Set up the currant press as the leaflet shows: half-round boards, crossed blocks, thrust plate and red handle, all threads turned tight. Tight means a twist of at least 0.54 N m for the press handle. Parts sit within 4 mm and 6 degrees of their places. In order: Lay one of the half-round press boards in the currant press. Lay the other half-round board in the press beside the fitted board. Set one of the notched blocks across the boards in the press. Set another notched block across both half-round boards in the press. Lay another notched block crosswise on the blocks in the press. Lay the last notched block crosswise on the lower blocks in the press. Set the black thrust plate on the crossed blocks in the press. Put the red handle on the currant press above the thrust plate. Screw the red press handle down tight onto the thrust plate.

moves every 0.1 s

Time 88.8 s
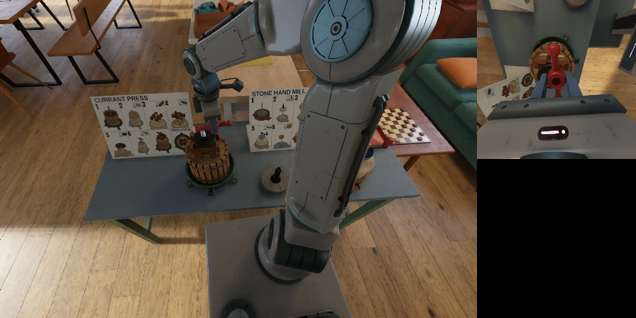C557 R479624359501600500530500405035e535523306 E492557

R480505475500482501500
R489503485500485500500
R496501494500491500500
R499500499
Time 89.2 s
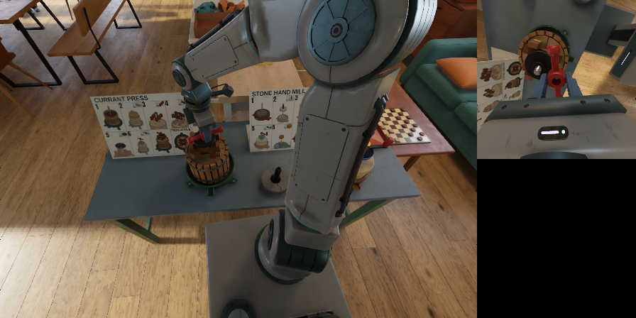C557 R475625354500600501547500412035e533523304 E492557

hold
hold
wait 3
R501500500
hold
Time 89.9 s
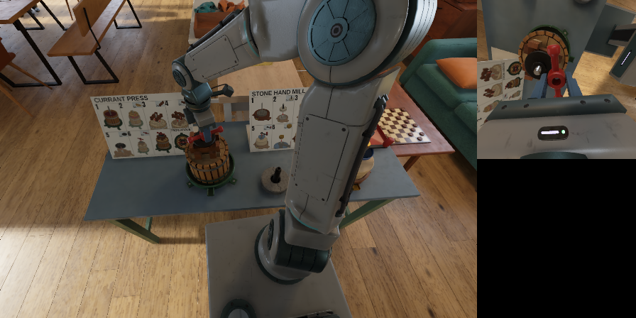C557 R475625354500600501547501412035e533523304 E492557

hold
hold
R495501511
R489503521499500500500
R488504524
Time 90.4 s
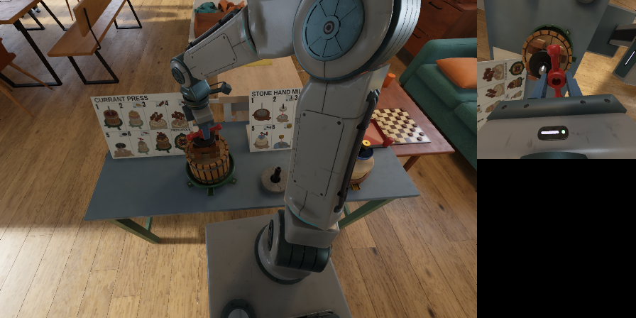C557 R472626358500600500547500411035e533525311 E492557

R491504519
R495503511
R497504506
R499505503
